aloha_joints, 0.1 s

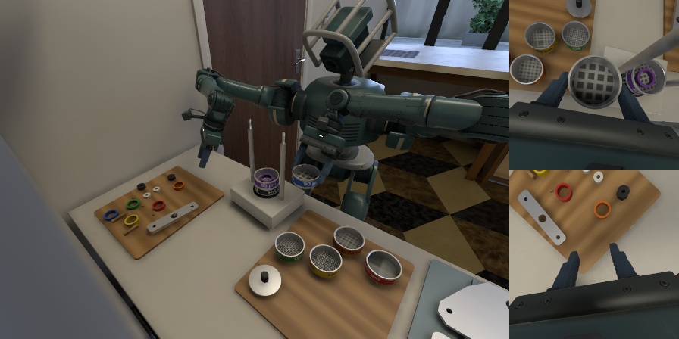R joints 130 66 -115 121 -97 95 95, 428 -345 130, 30 -30 -90, -70 -71 0, 49. L joints 119 24 -91 128 -98 82 90, 379 8 161, 56 -16 -81, -28 -96 0, 76. Torso joints 241. Base. Camera 914 168 573, -69 -43 -59, -50 86 -4
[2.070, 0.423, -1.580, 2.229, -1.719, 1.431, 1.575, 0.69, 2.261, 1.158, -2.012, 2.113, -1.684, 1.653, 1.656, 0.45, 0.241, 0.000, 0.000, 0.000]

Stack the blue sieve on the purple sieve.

[2.100, 0.240, -1.544, 2.184, -1.683, 1.466, 1.710, 0.62, 2.226, 1.128, -2.068, 1.953, -1.756, 1.555, 1.539, 0.45, 0.242, 0.000, 0.000, 0.000]
